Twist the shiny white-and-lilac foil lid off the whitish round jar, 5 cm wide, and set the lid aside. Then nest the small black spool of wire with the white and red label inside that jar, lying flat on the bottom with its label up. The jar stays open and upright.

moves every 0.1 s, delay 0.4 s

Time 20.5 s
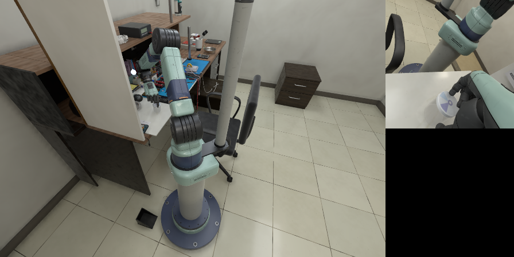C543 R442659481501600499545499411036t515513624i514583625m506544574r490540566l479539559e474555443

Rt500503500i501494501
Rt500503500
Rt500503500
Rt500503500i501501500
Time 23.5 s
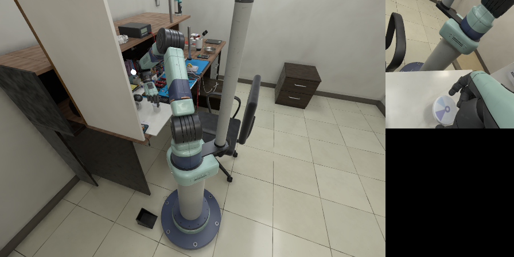C543 R442659482500600501545500411038t515511624i515583625m506544574r490540566l479539559e478556445

Rt500506500i500495500
Rt500504500i500495500
Rt500501500i500498500
Rt501507499i501492499m500500498r500500498l500500499
Rt501512498i501487498m500500497r500500497l500500497
Rt501514498i501486498m500500497
Rt501515498i501485498m500500497r500500497l501501497
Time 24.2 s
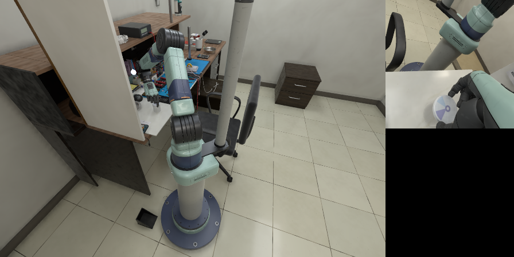C543 R442659482500600501545500411031t515515624i515579625m506544574r490540566l479539559e478556445

Rm500500497r500500497
Rm500500497l501501498
Rm500500497r500500497l500500498
hold
Rm500500497r500501497l500500498
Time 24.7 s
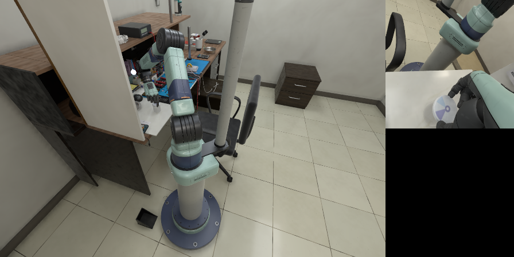C543 R442659482500600501545500411029t515517624i515577625m506544570r490540562l479539556e478556445

hold
R500497500499500500500m500500497r500501498l500501498
R500493500
R500489500
R500488500t501512498m500501499r499501499l500501499
